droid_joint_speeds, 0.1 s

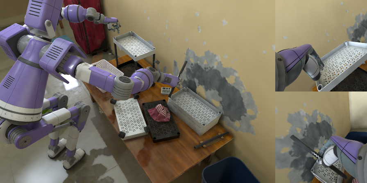R joints 70 80 -48 91 10 -50 162, 609 -597 281, 81 -5 -59, -6 -100 0, 10, tips 16 33 124, 22 58 125, 5 58 125, -12 56 122. L joints 139 26 -96 85 70 -33 40, 710 -52 416, 19 -31 -93, -78 53 -34, 0, tips 21 -44 81, 17 -48 124, 6 -43 75, -10 -40 66. Torso joints 127. Base. Camera -367 -972 1164, 59 42 -69, 56 -83 -3

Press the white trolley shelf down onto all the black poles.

[-0.01, 0.02, 0.00, 0.02, 0.00, -0.01, 0.02, 1.00, 0.000, 0.000, 0.000, 0.000, 0.000, 0.000, 0.000, 0.000, 0.000, 0.000, 0.000, 0.000, 0.01, 0.01, 0.00, 0.03, -0.02, -0.01, 0.02, 1.00, 0.000, 0.000, 0.000, 0.000, 0.000, 0.000, 0.000, 0.000, 0.000, 0.000, 0.000, 0.000, 0.000, 0.005, -0.091, -0.14]
